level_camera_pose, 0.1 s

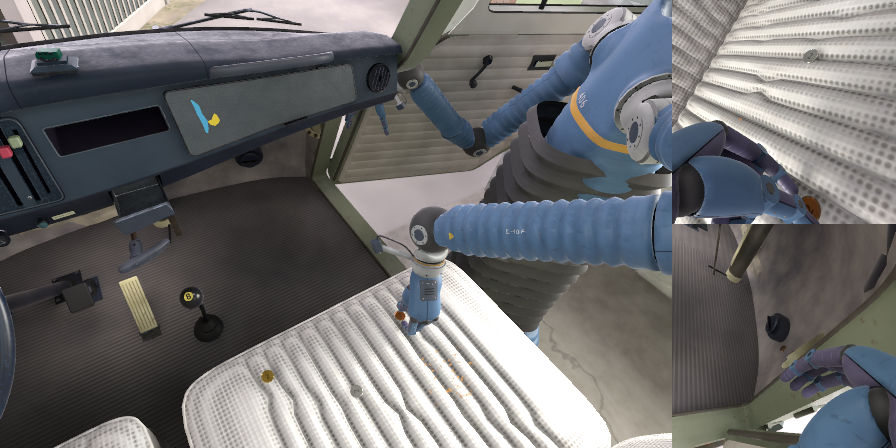R 183 758 1146, 0 100 0, -97 0 25, 116, tips 15 -27 139, 23 111 142, 6 111 142, -11 111 137. L 215 733 406, -3 97 23, -12 -24 96, 12, tips 16 -21 144, 15 -61 142, 6 -36 80, -9 -31 71. Camera 752, 7 74 67, 100 -9 0
R546690536500600500403500525116t500500500i500500500m500500500r500500500 L554683352497597523488476596012t500500500i500500500m500500500r500500500

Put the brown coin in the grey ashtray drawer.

L553684353497597524488476596011t499501499i501499501m500501501
